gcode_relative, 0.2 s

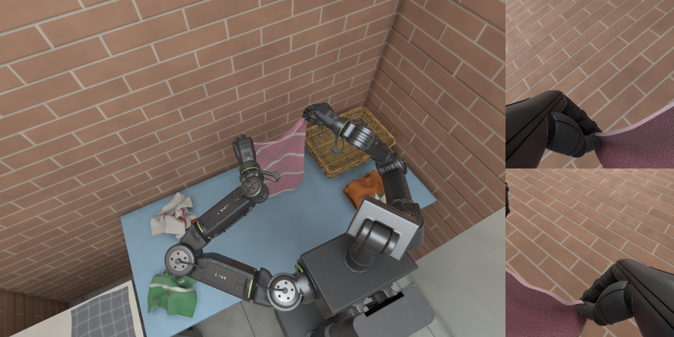R 533 -116 552, 74 34 -57, 52 25 82, 0, tips 13 33 105, 17 41 105, 5 42 107, -10 39 103, -23 40 92. L 533 113 551, 80 -17 -57, -56 12 -82, 0, tips 12 -32 105, 19 -41 105, 6 -42 108, -10 -38 102, -23 -40 92. Base. Camera -35 286 1328, 50 -16 -85, -42 -91 -7

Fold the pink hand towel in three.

T1 G91 G1 X7.3 Y-0.5 Z-0.5
T2 G91 G1 X8.0 Y0.1 Z-0.5
